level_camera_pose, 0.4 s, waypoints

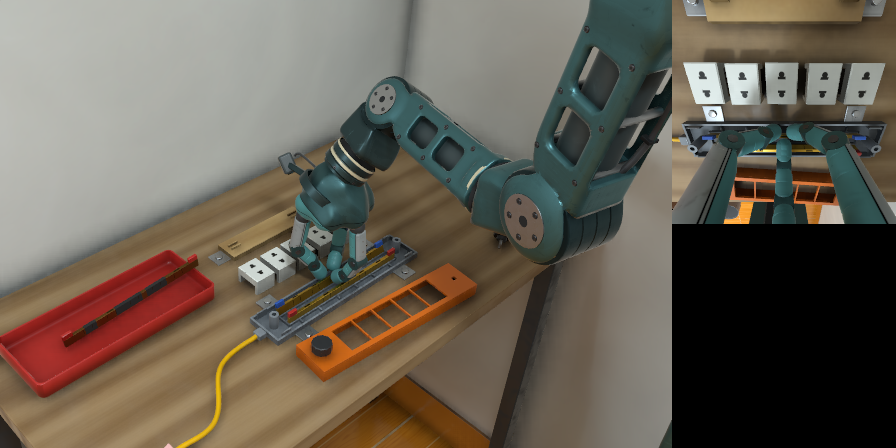R 32 707 825, 0 100 0, 97 0 25, 9, tips 0 -13 152, 11 6 152, -11 6 152. Base. Camera 733, 3 61 79, 100 -5 0
R508677456500600500597500525009t500500500i500500500m500500500 B500500500

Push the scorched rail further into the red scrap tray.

R509676456500600500597500525009
